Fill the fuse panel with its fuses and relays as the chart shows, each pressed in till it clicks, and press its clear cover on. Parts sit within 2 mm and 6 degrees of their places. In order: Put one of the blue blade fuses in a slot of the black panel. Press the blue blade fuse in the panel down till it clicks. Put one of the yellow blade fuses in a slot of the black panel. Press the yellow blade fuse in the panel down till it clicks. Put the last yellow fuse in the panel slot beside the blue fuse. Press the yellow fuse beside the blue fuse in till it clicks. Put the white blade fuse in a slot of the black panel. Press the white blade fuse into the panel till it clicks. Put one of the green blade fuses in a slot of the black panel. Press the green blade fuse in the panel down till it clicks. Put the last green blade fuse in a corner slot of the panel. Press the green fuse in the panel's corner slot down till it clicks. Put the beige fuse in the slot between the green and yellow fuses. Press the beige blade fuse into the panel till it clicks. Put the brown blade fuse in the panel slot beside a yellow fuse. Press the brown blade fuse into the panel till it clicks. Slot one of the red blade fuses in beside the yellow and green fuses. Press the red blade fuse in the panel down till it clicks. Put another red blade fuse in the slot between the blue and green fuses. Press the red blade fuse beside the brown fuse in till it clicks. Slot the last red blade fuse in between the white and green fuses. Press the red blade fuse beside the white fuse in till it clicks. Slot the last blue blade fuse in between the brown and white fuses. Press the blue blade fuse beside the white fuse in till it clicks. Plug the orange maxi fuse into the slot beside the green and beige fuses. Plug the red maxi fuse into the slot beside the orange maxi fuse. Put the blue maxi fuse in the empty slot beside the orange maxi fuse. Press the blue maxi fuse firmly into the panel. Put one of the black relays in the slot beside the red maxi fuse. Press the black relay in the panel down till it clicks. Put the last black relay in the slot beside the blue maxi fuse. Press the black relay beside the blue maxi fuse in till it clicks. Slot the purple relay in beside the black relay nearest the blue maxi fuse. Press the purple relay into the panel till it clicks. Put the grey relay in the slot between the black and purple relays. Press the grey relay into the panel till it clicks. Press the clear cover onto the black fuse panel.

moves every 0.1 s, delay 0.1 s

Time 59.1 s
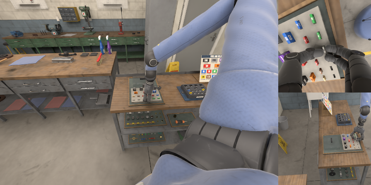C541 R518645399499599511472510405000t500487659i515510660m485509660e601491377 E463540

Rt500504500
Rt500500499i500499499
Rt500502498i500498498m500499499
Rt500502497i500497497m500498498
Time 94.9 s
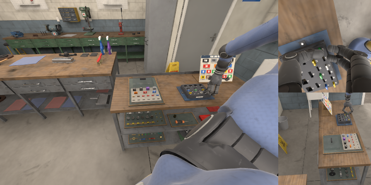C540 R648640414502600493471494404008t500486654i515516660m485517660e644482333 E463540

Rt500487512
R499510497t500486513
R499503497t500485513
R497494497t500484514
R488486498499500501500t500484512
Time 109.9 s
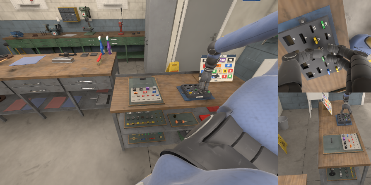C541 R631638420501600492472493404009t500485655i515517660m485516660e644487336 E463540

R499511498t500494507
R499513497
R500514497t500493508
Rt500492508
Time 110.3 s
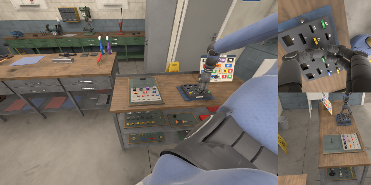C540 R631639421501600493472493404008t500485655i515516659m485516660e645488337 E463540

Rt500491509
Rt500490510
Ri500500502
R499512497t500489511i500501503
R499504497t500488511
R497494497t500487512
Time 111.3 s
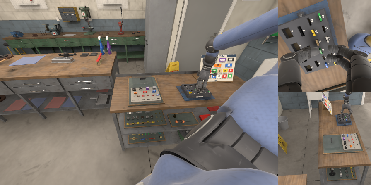C541 R620633419501600493472494404022t500472667i515517661m485516660e643484334 E463540

R446498494501500500500t500509493
R445500495502500500500t500507494
R445500495502500501500
R444499495e496512517
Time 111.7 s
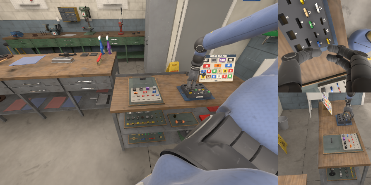C541 R600633417502600495472496404013t500481660i515517660m485516660e642486338 E463540

R444499495501500501500e494512520
R444499494502500501500t500501500
R444499494502500501500
R445499494
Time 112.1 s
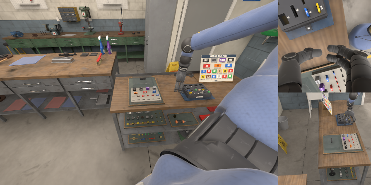C541 R572633414501600498472498404012t500482659i515517660m485516660e638491348 E463540

R445499495501500501500
R446499495502500501500e485516527
R449498495e483514526
R452499495501500501500e478506525
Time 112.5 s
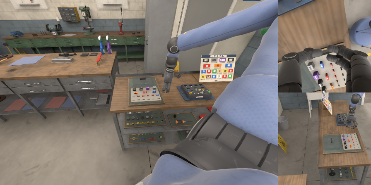C541 R549632412501600500472500404012t500482659i515517660m485516660e630496360 E463540

R453499496502500501500e472497524
R451498495
R449498495502500501500
R446499495
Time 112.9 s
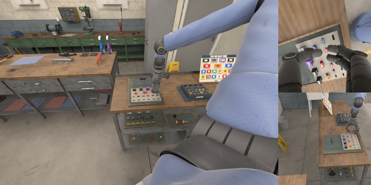C541 R528633411501600502471503404012t500482659i515517660m485516660e613492370 E463540

R445499494502500502500
R445498494
R449500495e460499519
R457508496501499501500e465507520
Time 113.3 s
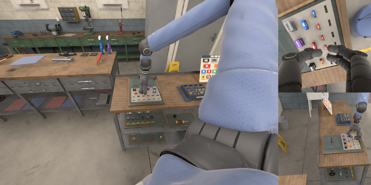C541 R505633408501600504471504404012t500482659i515516660m485516660e592487379 E463540

R469515497502499501500
R483517499
R494514499
R500506499
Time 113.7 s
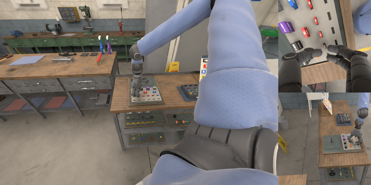C541 R496641408500600506472506404012t500482659i515516660m485516660e582489384 E463540

hold
hold
hold
hold
R500502500500501500500
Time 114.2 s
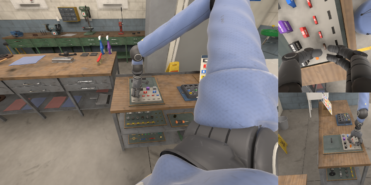C541 R496641408500600506472506404012t500482659i515516660m485516660e582490384 E463540

R499505500
R499507499
R499507499
R500506498
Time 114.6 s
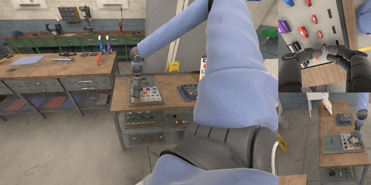C541 R496643408500600506471505404012t500482659i515516660m485516660e581491385 E463540

R500505497
hold
hold
Rt500504500i500495500m500496500
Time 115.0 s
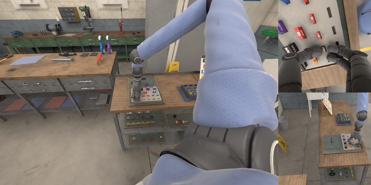C541 R496646408500600506471505404011t500482659i515516660m485516660e581492386 E463540

Rt500505500m500495500
Ri500495500m500495500
Rt500504500i500495500m500495500
Rt500504500i500495500m500495500
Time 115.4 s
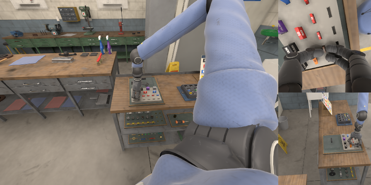C541 R496646408500600506471505404002t500487659i515512660m485512660e581492386 E463540

Rt500504500m500495500
Rt500500499i500499499m500500499
Rt500501498i500498498m500500499
Rt500502497i500497497m500499498
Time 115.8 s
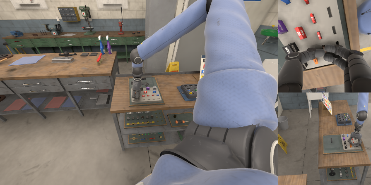C541 R496646408500600506471505404000t500488659i515509661m485508660e581492386 E463540

Ri500498498
Rt500504498i500497498m500498499
Ri500497499
hold
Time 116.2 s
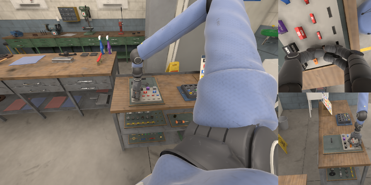C541 R496646408500600506471505404000t500489658i515509660m485507658e581492386 E463540

R500497498t500503498
R500492498i500496498
R500484497
R501475497
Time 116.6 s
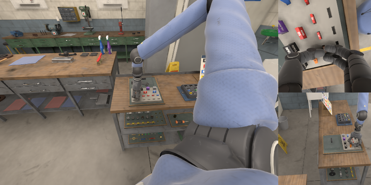C541 R496644407500600506471505404000t500489658i515509660m485506658e582491385 E463540

R503469498
R513473499
R525482500499500500500
R538491501
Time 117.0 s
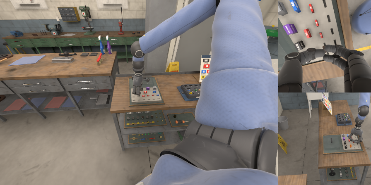C541 R500633407499600506471505404000t500489658i515509660m485506658e592487379 E463540

R547496501499500500500
R551498501499500500500e555522482
R552498501499500500500
R549499501
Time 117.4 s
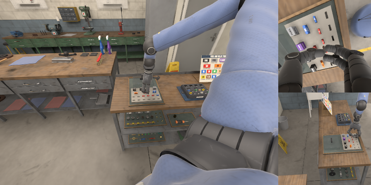C541 R518632408498600504471503404000t500489658i515509660m485506658e609492373 E463540

R544499501499501499500
R541498501
R539498500499500499500e530516481
R537499500499500499500e521498479
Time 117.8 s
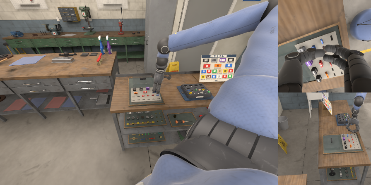C541 R539632410497600502471501404000t500489658i515509660m485506658e633504362 E463540

R540499500499500499500e508474476
R546497501499500499500e501459472
R551496501e508469470
R553497501499500500500e514484472
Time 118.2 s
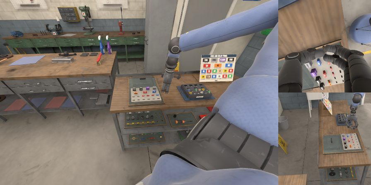C541 R558632411497600500471499404000t500489658i515509660m485506658e637491349 E463540

R554499501e515490474
R554499502499501500500e512490476
R553498501499501500500
R552497501499500500500
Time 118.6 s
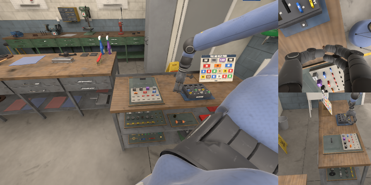C541 R578632412496600499471497404000t500489658i515509660m485506658e641487341 E463540

R552497500
R552498500499500500500
R548499501
R540501501499500500500
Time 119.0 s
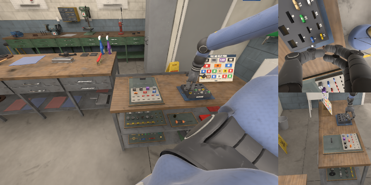C541 R604632413495600497471495405000t500489658i515509660m485506658e645482330 E463540

R529505500499500499500
R516509500
R506509499
R501504498
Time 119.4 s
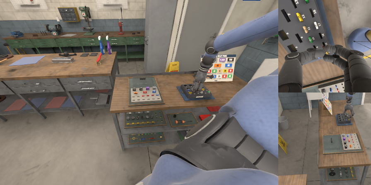C541 R614635414495600495471494405000t500489658i515509660m485506658e645483330 E463540

R500500498
hold
hold
Rt500504498i500493496m500498499
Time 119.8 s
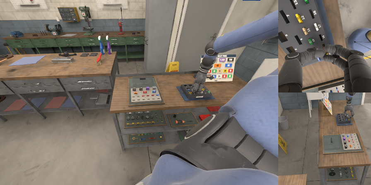C541 R615636414495600496471494405000t500489658i515509660m485506658e645483331 E463540

Rt500506497i500492496m500497499
Rm500497499
Rt500507497i500491495m500497499
hold
hold
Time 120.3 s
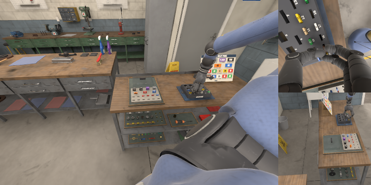C541 R614636414495600496471494405000t500490659i515510661m485504658e645483331 E463540

R499498498504503501500t500507496i500490494m500498499
R500498498508505501500
R500498498507504501500
R500499499
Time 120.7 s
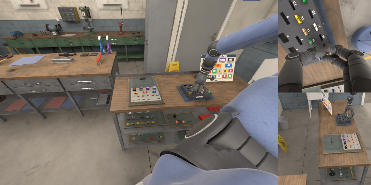C541 R614636414494600503466501406000t500490659i515510661m485503658e648483327 E463540

R500501500
R499503500
R500502499
R500501498
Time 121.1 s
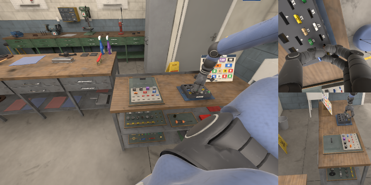C541 R614638414494600504466501406000t500490659i515510661m485503658e649484326 E463540

R500500498
R499500498
R500500499
hold
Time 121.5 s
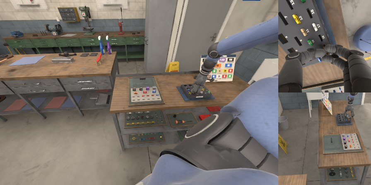C541 R614638414494600504466501406000t500490659i515510661m485503658e649485326 E463540

hold
Rt500505497i500492496
Rt500502499i500497499m500499500
Rt500499500i500501500m500501500
Rt500498500i500502500m500502500
Rt500496500i500504500m500504500
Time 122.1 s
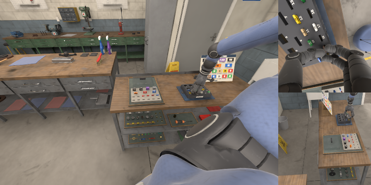C541 R615638414494600504466501406000t500489659i515510661m485504658e649485326 E463540

Rt500495500i500505500m500505500
Rt500494500i500506500m500510501
Ri500504500m500509502
Rm500507502
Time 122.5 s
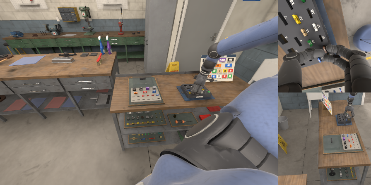C541 R615638414494600504466501406007t500483659i515516661m485511658e649485326 E463540

Ri500500499
hold
hold
hold
R499493498
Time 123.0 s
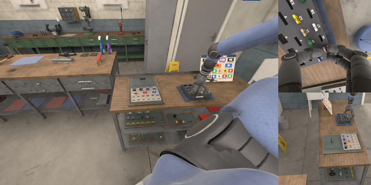C541 R615638414494600504466501406011t500482659i515516660m485516660e649485326 E463540

R499488498
R499489497497498498500
R500493494493496496500
R500496490492496496500
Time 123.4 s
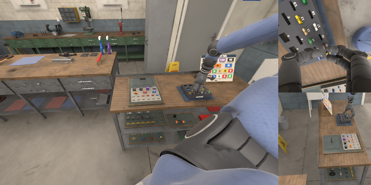C540 R614635413497600499469498405011t500482659i515516660m485516660e646482329 E463540

R501497486493497496500
R501499488495498497500
R500502494498499499500
R499504498
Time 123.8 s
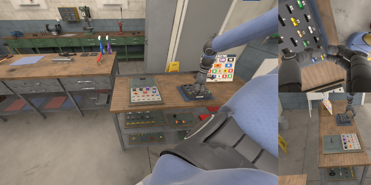C541 R615635409501600492471492404011t500482659i515516660m485516660e643480331 E463540

R500504499
R500503500
R499504500
R499505500
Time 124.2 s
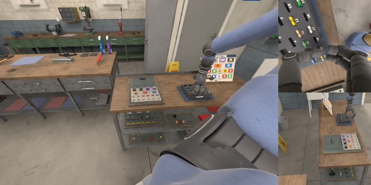C541 R615637409501600492471493404010t500483657i515516660m485516660e643482333 E463540

R500506500
R500507499t500497503
R500508499t500496504
R499509498t500495505
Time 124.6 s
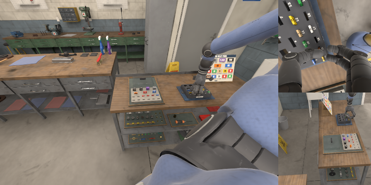C540 R615638410501600493471493404008t500486655i515516660m485516660e644483334 E463540

R499511497t500494506
R500513497t500492508
R500512498t500492508
R499512497t500490510
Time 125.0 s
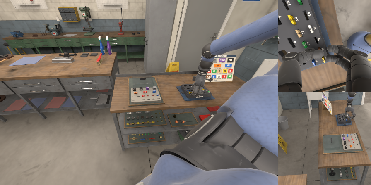C540 R615640411501600493471494404007t500487653i515516660m485516660e644484335 E463540

Rt500489511
Rt500488512
Rt500487513
R499510496t500486513
R499502496t500484514
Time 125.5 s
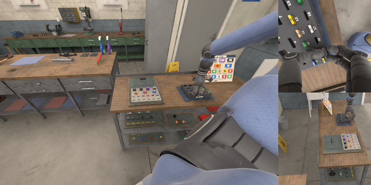C540 R616640411501600494471494404007t500487653i515516660m485516660e645485335 E463540

R497493497t500483514
R487485498499500500500t500484513
R474481498501500501500t500487508
R460485498502500501500t500495502
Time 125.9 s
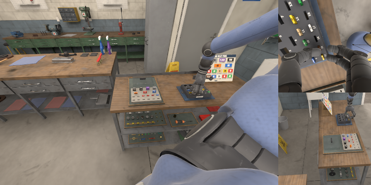C541 R611635410501600493471494404022t500472667i515516660m485516660e643481332 E463540

R451492497503500500500t500509493e497504511
R447498498504500500500t500512491e497509515
R446499499504500501500t500511492e498512517
R445499498504500501500
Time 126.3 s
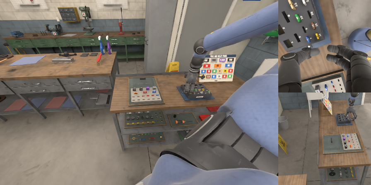C541 R591632410501600499471499404015t500479661i515516660m485516660e641483337 E463540

R445499498505500501500
R444499498505500501500
R445499499504500501500
R445499499504500501500e488516528
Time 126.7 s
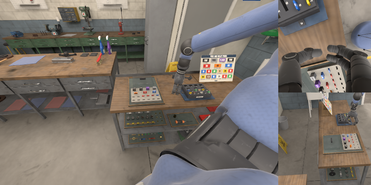C541 R570633409501600505471505404011t500482659i515516660m485516660e639488344 E463540

R446499498504500501500e488521529
R449499498504500501500e487520529
R455499498504500501500e482510526
R458498499504500501500e475499523
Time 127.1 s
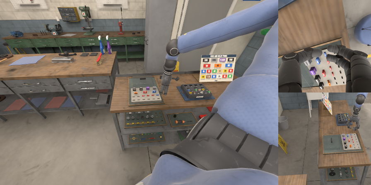C541 R547632409500599510471510405011t500482659i515516660m485516660e632494357 E463540

R457498498504499501500e470494522
R455498499504499502500e465491522
R452499499504500502500
R450500499504500501500
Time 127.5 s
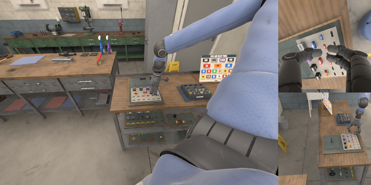C541 R528633408500599516471515405011t500482659i515516660m485516660e616490367 E463540

R455506498504500501500e458498523
R463512498503500502500e470510522
R479516499e483514517
R492516500501500501500e492514512
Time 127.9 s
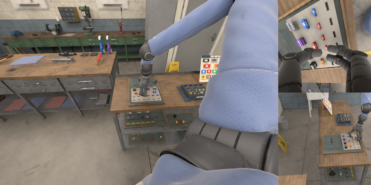C541 R508637408499598521471520406011t500482659i515516660m485516660e594488379 E463540

R499510499e500511506
Re504506502
hold
hold
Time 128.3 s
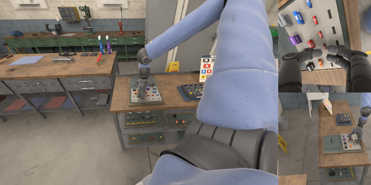C541 R507641408498598522471521407011t500482659i515516660m485516660e593490380 E463540

hold
hold
hold
R500502500500499500500
R499505501
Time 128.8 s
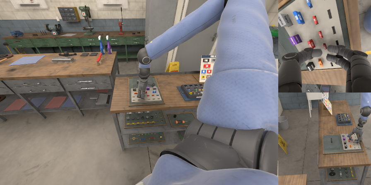C541 R507641408498598522471520406011t500482659i515516660m485516660e593490381 E463540

R499507501
R500508499
R500507497
R500504496
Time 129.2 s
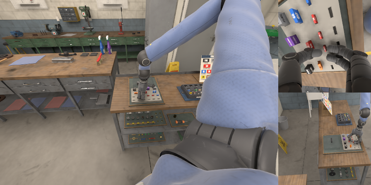C541 R507645409498598522472520406011t500482659i515516660m485516660e592492382 E463540

hold
R500501498i500501501
Rt500503500i500497501m500496500
Rt500504500i500496501
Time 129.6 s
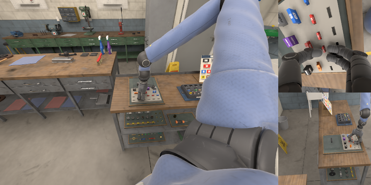C541 R507645408498598522472521406010t500482659i515515659m485515660e591492383 E463540

R500500499t500505500m500495500
Rt500504500i500496501m500495500
Rt500504500i500496501m500495500
Rt500504500i500496501m500496500
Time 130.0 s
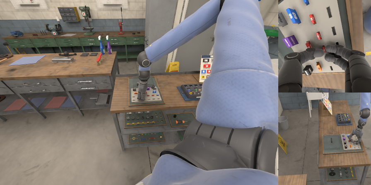C541 R507646408498598522471520406000t500488659i515510660m485509660e591492382 E463540

Rt500504500i500497500
Rt500501499i500500499m500500499
Rt500502497i500498498m500499499
hold
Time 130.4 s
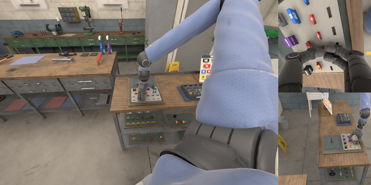C541 R507646408498598522472520406000t500489659i515509660m485507659e591492382 E463540

Rt500504497i500497499m500498499
R500498498t500504498
R500492496
R500483495
